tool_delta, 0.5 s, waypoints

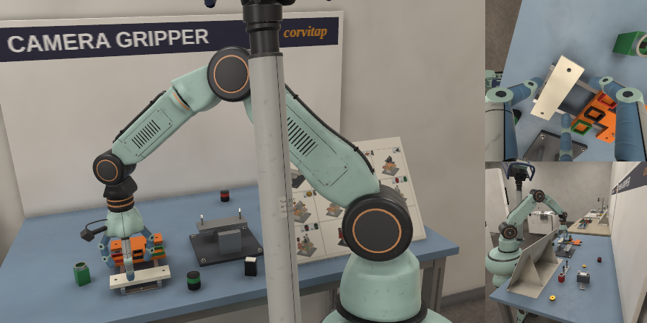R -292 518 864, 0 100 1, -29 -1 96, 80, tips 0 -48 146, 42 24 147, -42 24 147. Base. Camera 574, -1 30 95, 100 4 0

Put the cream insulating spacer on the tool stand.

R499495520500500499501t500499500i500500500m500500500 B500500500
